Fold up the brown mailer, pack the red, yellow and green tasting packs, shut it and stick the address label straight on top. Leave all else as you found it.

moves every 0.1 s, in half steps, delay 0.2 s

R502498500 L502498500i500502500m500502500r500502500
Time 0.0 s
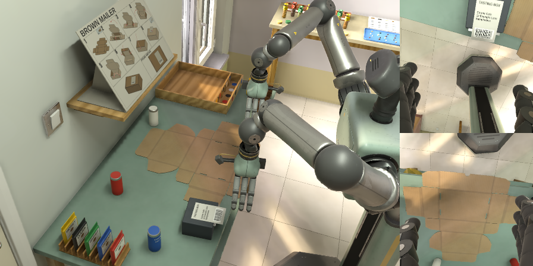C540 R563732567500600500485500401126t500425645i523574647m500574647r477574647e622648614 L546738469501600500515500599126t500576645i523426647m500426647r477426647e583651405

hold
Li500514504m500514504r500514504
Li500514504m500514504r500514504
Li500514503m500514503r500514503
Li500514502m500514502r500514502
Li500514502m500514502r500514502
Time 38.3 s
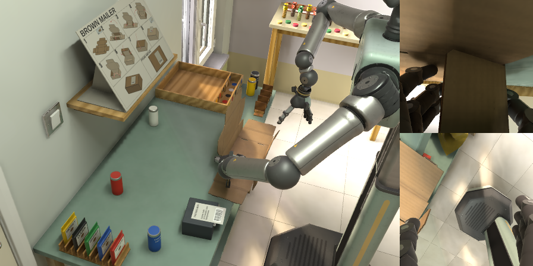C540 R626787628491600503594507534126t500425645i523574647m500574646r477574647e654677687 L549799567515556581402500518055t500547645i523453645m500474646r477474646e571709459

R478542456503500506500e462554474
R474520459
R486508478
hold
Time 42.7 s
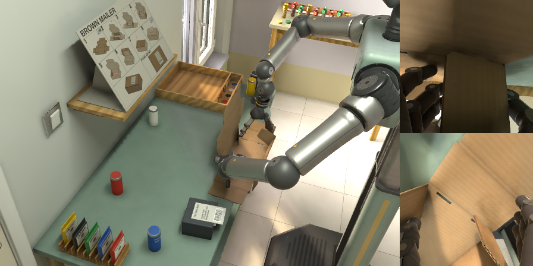C540 R578794612494600497593506537126t500426646i523574647m500574646r477574647e621687666 L549799567515556581402500519056t500547645i523453645m500474646r477474646e571709459

R564500565t500498499e570482559
R557502576498500504500t500499499e581480558
R568510561493500513500e610486563
R587520539489500525500e644498563
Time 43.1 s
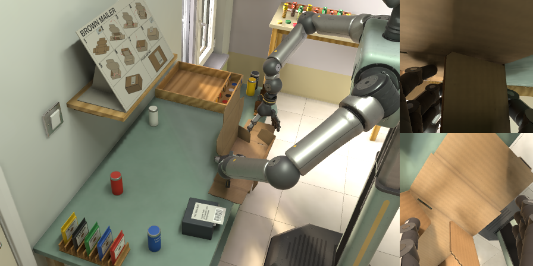C540 R588793621493600497592507537126t500424645i523574647m500574646r477574647e631686674 L549799567515556581402500519056t500548645i523453645m500474646r477474646e571709459

R592524523487504531500
R585528517487508533500
R575532512489510533500
R566534507488514535500
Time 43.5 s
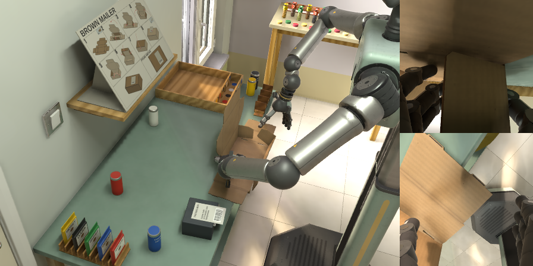C540 R604797631478597491590524535126t500424645i523574647m500574646r477574647e660684687 L549799567515556581402500519056t500548645i523453645m500474646r477474646e571709459

R564536504488516535500
R560540506490514535500
R552558505493512531500
R538576504493510525500
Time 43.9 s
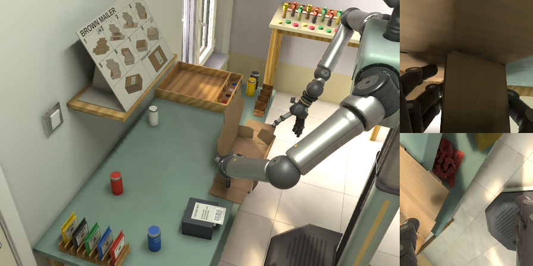C540 R620804633454588486584548524126t500424644i523574647m500574646r477574647e684686687 L549799567515556581402500518056t500548645i523453645m500474646r477474646e571709459

R508580505494506516500e487574471
R477568508
R451542511
R440508514
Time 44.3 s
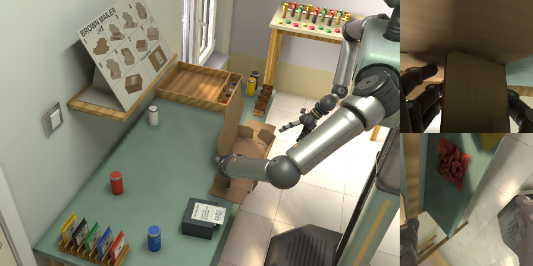C540 R627818634438577486575564516126t500424644i523574647m500574646r477574647e685699683 L549799567515556581402500518056t500548645i523453645m500474646r477474646e571709459

R459466508
R484436500
R493422493
R491422485t500501501
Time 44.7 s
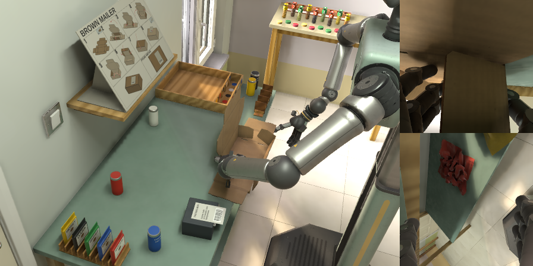C540 R617821637437577486575564516126t500424644i523574647m500574646r477574647e681701682 L549799567515556581402500519056t500548645i523453645m500474646r477474646e571709459

R486426478
R483430470
R482434462t500499500
R480444458e496488504
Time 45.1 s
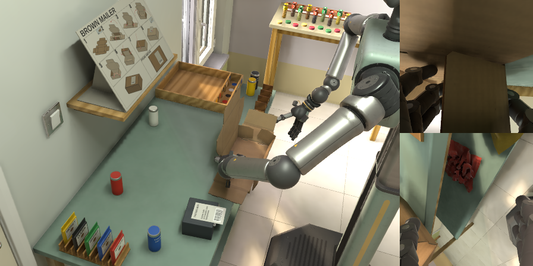C540 R615804635437577486575564516126t500425645i523574647m500574646r477574647e687691686 L549799567515556581402500519056t500548645i523453645m500474646r477474646e571709459

R487468471t500498499e492494503
R493488489
hold
R500500498t500497498
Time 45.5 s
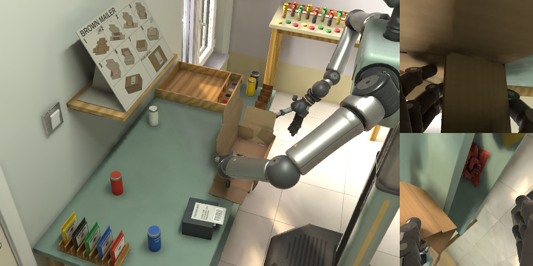C540 R611793628438577486575564516126t500426646i523574647m500574646r477574647e687687687 L549799567515556581402500519056t500548645i523453645m500474646r477474646e571709460

Lt500491500
Lt500486500
hold
hold
